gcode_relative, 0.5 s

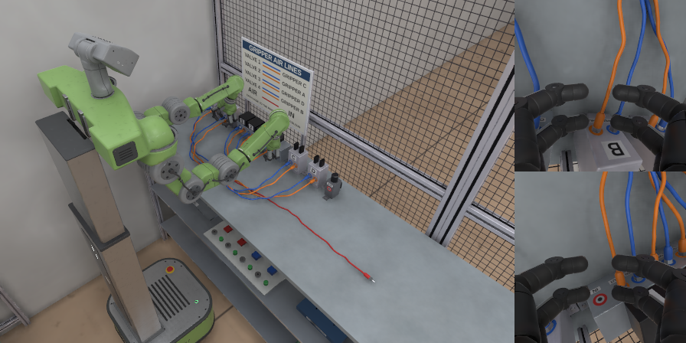R 638 -98 82, 7 35 -94, 27 90 35, 22, tips 18 -19 130, 18 19 131, -18 20 131, -18 -19 131. L 637 231 82, -12 33 -94, -26 90 35, 22, tips 18 19 131, 18 -19 131, -18 -19 130, -18 19 131. Base. Camera -296 -1075 1217, 49 55 -68, 75 -66 1

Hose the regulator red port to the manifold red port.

T1 G91 G1 X-35.4 Y-49.5 Z4.1 A-5.2 B1.2 C-18.5 S21.7
T2 G91 G1 X-40.4 Y-33.0 Z2.0 A-5.0 B-1.8 C19.9 S21.9
